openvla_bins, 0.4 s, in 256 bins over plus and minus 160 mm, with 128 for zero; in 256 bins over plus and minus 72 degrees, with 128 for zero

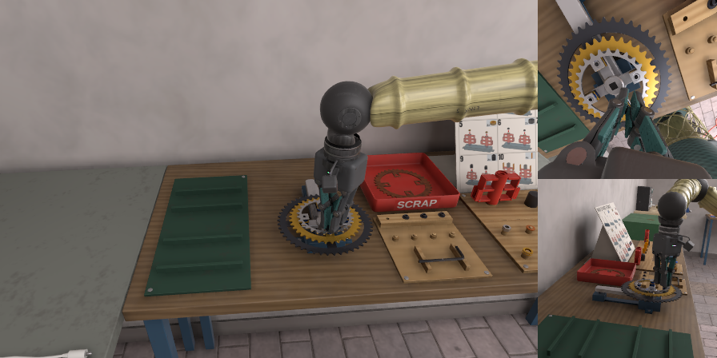R 129 76 732, 1 83 55, 76 35 -54, 8. Camera 558, -2 -84 -55

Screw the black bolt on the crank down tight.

131 133 121 129 195 173 0
